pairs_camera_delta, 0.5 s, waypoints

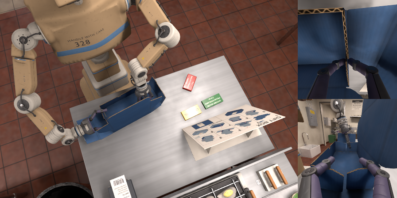R -224 99 1209, 87 -42 24, 48 83 -28, 63, tips 0 -41 146, 0 38 146. L -14 21 1275, 15 58 80, 87 -46 16, 2, tips 0 9 145, 0 -10 146. Base. Camera 2081, 1 -32 -95

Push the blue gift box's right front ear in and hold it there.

R: position x=-1 y=+1 z=+6 rotation rx=+0.3 ry=-0.4 rz=+0.2 grip=+2 thumb thumb_x=+0 thumb_y=+1 thumb_z=+0 index index_x=+0 index_y=+3 index_z=+0 | L: position x=+3 y=-15 z=-41 rotation rx=+13.8 ry=-7.8 rz=+3.2 grip=+30 thumb thumb_x=+0 thumb_y=+18 thumb_z=+1 index index_x=+0 index_y=-17 index_z=+1 | base forward=+0 left=+0 turn_left=+0.0
